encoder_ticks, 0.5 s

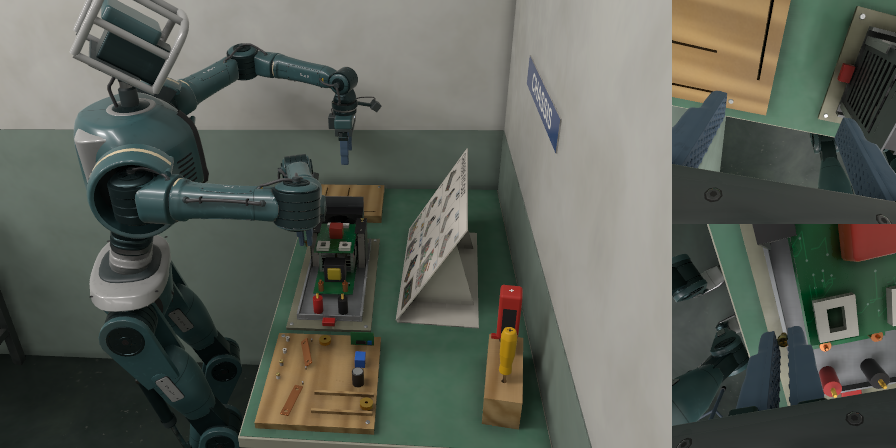R joints 89 19 -103 109 -97 71 14, 377 3 129, 4 11 -99, 97 -23 2, 8. L joints 102 49 -105 85 -82 84 -160, 524 298 215, 0 0 -100, -24 -97 0, 84. Torso joints 451. Base. Camera 308 -1383 995, 9 85 -51, 99 -13 -4
3066,2266,872,3286,939,2856,2208,8,3206,2604,849,3009,1119,3006,232,84,451,0,0,2048

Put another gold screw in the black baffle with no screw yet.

3061,2048,923,3024,995,2893,2156,7,3206,2603,849,3009,1119,3006,232,84,451,0,0,2048
